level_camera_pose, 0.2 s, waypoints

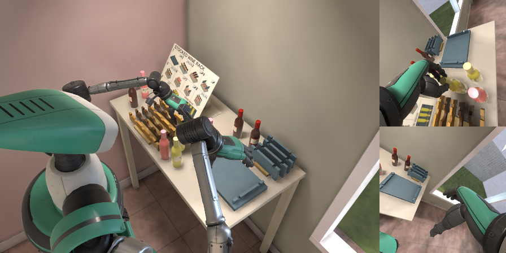R 102 656 515, 0 100 1, 91 0 42, 96, tips 15 -12 123, 21 106 124, 4 106 125, -13 107 122, -28 104 102. L -43 901 940, 0 100 2, -96 -1 29, 13, tips 19 -37 124, 24 -67 125, 4 -63 123, -10 -40 66, -21 -39 59. Base. Camera 1093, 0 70 71, 100 -1 0
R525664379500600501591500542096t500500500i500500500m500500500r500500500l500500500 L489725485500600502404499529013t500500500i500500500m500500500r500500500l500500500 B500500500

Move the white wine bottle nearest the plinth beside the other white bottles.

L489726485500600502404499529000t501471486i498516495m501513493
